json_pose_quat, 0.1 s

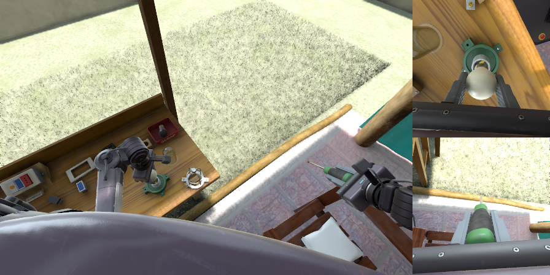R 404 -317 312, 61 18 -77, 71 -55 44, 29. L 355 284 116, 0 0 -100, -99 -11 0, 43. Base. Head 11 57. Camera 121 11 841, 53 11 -84, 20 -98 0
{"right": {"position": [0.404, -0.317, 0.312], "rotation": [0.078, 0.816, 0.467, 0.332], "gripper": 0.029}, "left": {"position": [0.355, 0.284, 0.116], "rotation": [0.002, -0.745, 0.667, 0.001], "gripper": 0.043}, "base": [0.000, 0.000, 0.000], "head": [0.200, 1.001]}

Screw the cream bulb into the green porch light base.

{"right": {"position": [0.404, -0.316, 0.312], "gripper": 0.000}, "left": {"position": [0.356, 0.285, 0.106], "rotation": [0.001, -0.745, 0.667, 0.000], "gripper": 0.039}}
